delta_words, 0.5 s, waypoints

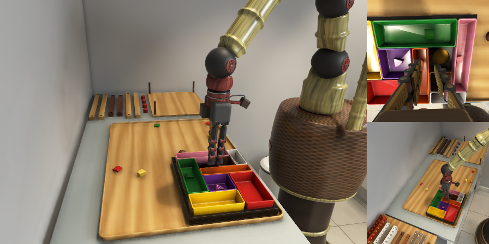R 102 427 749, 0 100 -1, -21 1 98, 27. Base. Camera 1379, 1 39 92, 100 -3 0

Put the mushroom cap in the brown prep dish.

R left 90 down 9 away 146 ccw 13 open 15 B500500500
